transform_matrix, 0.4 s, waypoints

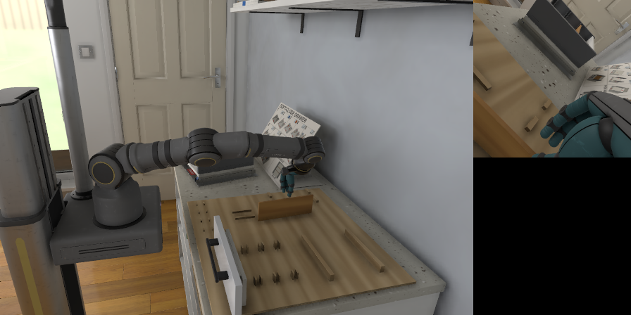R 593 29 107, 0 0 -100, -7 100 0, 18, tips 12 24 105, 18 54 105, 4 55 105. Base. Camera 190 -901 627, 22 90 -37, 97 -23 2
matrix: -0.998 -0.067 0.000 0.593 -0.067 0.998 0.004 0.029 0.000 0.004 -1.000 0.107; gripper: 0.018; thumb: 0.012 0.024 0.105; index: 0.018 0.054 0.105; middle: 0.004 0.055 0.105
base: 0.000 0.000 0.000

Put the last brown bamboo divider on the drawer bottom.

matrix: -0.997 -0.079 -0.002 0.594 -0.079 0.997 0.001 0.029 0.002 0.001 -1.000 0.065
